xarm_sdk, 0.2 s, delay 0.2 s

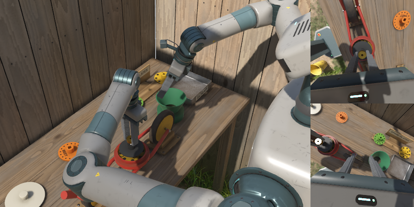R 584 -341 244, 38 10 -92, 25 -97 0, 56. L 581 -110 176, 0 0 -100, 98 -21 0, 31. Base. Camera 44 583 1087, 40 -64 -65, -85 -53 0
right.set_servo_cartesian([583.6, -340.7, 243.8, -179.8, -23.4, 14.3])
right.set_gripper_position(372)
left.set_servo_cartesian([581.0, -109.9, 176.2, -179.8, 0.0, 77.8])
left.set_gripper_position(205)
base.move(0.0, 0.0, 0.0)

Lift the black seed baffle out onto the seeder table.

right.set_servo_cartesian([580.5, -319.7, 241.2, -179.8, -23.4, 14.4])
left.set_servo_cartesian([583.6, -102.1, 191.3, -181.2, 0.0, 77.9])
left.set_gripper_position(0)
base.move(0.1, -0.1, 0.0)
